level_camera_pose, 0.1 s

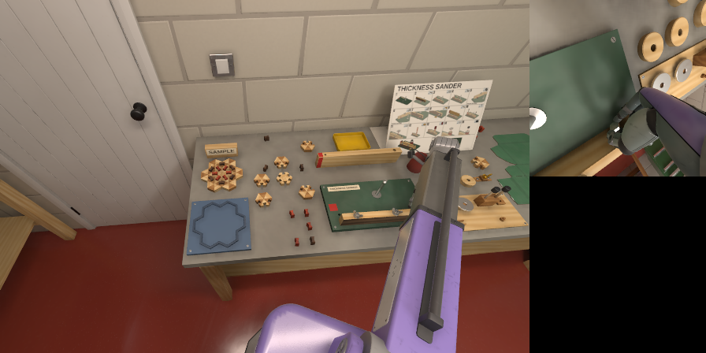R 547 785 461, -55 59 -59, 70 72 6, 2, tips 15 33 122, 15 64 122, 6 36 87, -9 32 79, -18 32 70. Base. Camera 831, 0 80 60, 100 0 0
R637696365445559441570572506002t500500500i500500500m500500500r500500500l500500500 B500500500

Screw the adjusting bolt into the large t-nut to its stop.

R637696365450563441576565506000t501510496i502490498m500499496r500499496l502500497
